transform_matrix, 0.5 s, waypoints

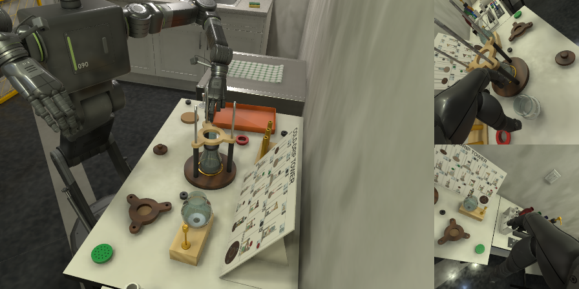R 397 -268 409, 0 0 -100, 97 26 0, 96, tips 15 -12 123, 21 106 124, 4 106 125, -13 107 122, -28 104 102. L 334 303 154, -1 0 -100, -58 82 1, 78, tips 15 0 125, 23 -93 126, 6 -93 126, -10 -40 66, -21 -39 60. Base. Camera 1048 -465 803, -52 60 -61, 73 68 4
right matrix: -0.259 0.966 0.000 0.397 0.966 0.259 0.001 -0.268 0.001 0.000 -1.000 0.409; gripper: 0.096; thumb: 0.015 -0.012 0.123; index: 0.021 0.106 0.124; middle: 0.004 0.106 0.125; ring: -0.013 0.107 0.122; little: -0.028 0.104 0.102
left matrix: -0.816 -0.578 -0.013 0.334 -0.578 0.816 0.002 0.303 0.010 0.009 -1.000 0.154; gripper: 0.078; thumb: 0.015 0.000 0.125; index: 0.023 -0.093 0.126; middle: 0.006 -0.093 0.126; ring: -0.010 -0.040 0.066; little: -0.021 -0.039 0.060
base: 0.000 0.000 0.000

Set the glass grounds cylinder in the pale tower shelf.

right matrix: -0.259 0.966 -0.001 0.397 0.966 0.259 0.002 -0.268 0.002 0.000 -1.000 0.409
left matrix: -0.831 -0.557 -0.001 0.333 -0.557 0.831 0.006 0.300 -0.002 0.006 -1.000 0.079; middle: 0.007 -0.093 0.126; ring: -0.010 -0.040 0.067
